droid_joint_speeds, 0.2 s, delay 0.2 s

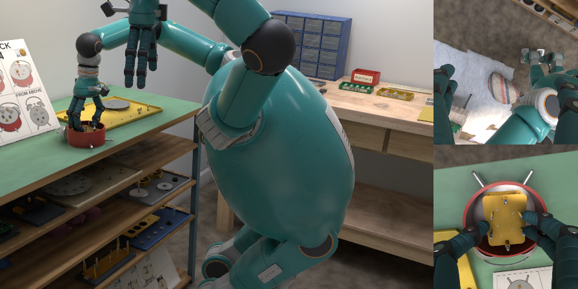R joints 135 53 -90 98 107 -79 8, 519 -47 56, 4 6 -100, 45 89 7, 43, tips 0 -30 145, 12 29 146, -12 31 146. L joints 78 145 -8 107 -31 115 -63, 248 362 328, 0 0 -100, 0 -100 0, 126, tips 0 75 145, 12 -74 147, -12 -74 147. Torso joints 329. Base. Camera 14 1334 559, 8 -93 -36, -99 -11 6

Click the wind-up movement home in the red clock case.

[0.00, 0.00, 0.00, 0.00, 0.00, 0.00, 0.00, 0.53, 0.000, -0.038, 0.000, 0.000, 0.029, 0.000, 0.000, 0.025, 0.000, 0.01, 0.00, 0.00, 0.00, 0.00, 0.00, 0.00, 0.00, 0.000, 0.000, 0.000, 0.000, 0.000, 0.000, 0.000, 0.000, 0.000, 0.000, 0.000, 0.000, 0.00]
